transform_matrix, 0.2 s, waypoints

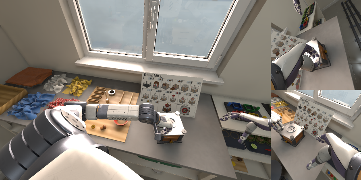R 632 -101 223, -34 26 -90, 61 79 0, 96, tips 15 -12 123, 21 106 124, 4 106 125, -13 107 122, -28 104 102. L 441 153 130, 0 1 -100, -83 56 0, 16, tips 16 -32 124, 23 -63 125, 5 -63 125, -10 -40 59, -21 -40 53. Base. Camera 110 56 754, 53 49 -69, 68 -74 0
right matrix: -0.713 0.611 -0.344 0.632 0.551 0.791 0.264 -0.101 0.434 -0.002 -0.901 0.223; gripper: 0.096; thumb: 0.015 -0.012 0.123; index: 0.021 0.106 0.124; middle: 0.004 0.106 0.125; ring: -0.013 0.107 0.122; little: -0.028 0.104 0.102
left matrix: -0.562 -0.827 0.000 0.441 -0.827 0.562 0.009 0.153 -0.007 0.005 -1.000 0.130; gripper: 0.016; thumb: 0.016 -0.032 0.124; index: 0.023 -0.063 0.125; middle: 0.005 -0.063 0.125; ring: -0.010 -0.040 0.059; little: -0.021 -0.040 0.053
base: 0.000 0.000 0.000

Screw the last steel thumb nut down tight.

right matrix: -0.713 0.611 -0.345 0.632 0.551 0.792 0.264 -0.102 0.434 -0.002 -0.901 0.223
left matrix: -0.880 -0.475 0.002 0.442 -0.475 0.880 -0.003 0.151 0.000 -0.003 -1.000 0.130; gripper: 0.002; thumb: 0.015 -0.047 0.118; index: 0.023 -0.055 0.122; middle: 0.006 -0.057 0.122; ring: -0.010 -0.041 0.058; little: -0.021 -0.040 0.052
